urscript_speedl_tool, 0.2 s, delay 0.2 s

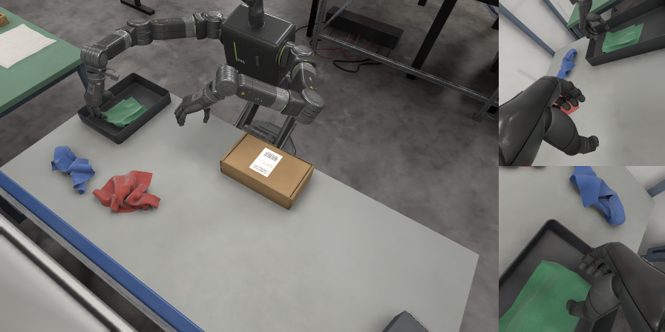R -537 958 982, 18 94 28, -52 34 -78, 54, tips 15 12 124, 21 81 126, 4 82 125, -13 82 122, -27 83 109. L -169 851 831, -8 100 0, 100 8 -3, 61, tips 15 -9 124, 21 -85 126, 4 -84 125, -13 -85 122, -28 -87 109. Base. Camera 1883, 2 80 59, 100 -3 0

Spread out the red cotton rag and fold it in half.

speedl(in_tool([0.032, -0.112, -0.085, -0.28, 0.00, 0.00]), a=5) # right
rq_move(109) # right
set_thumb([0.000, 0.000, 0.000]) # right
set_index([0.000, 0.000, 0.000]) # right
set_middle([0.000, 0.000, 0.000]) # right
set_ring([0.000, 0.000, 0.000]) # right
set_little([0.000, 0.000, 0.000]) # right
speedl(in_tool([0.000, 0.000, 0.000, 0.00, 0.00, 0.00]), a=5) # left
rq_move(94) # left
set_thumb([0.000, 0.000, 0.000]) # left
set_index([0.000, 0.000, 0.000]) # left
set_middle([0.000, 0.000, 0.000]) # left
set_ring([0.000, 0.000, 0.000]) # left
set_little([0.000, 0.000, 0.000]) # left
set_base([0.000, 0.000, 0.00])
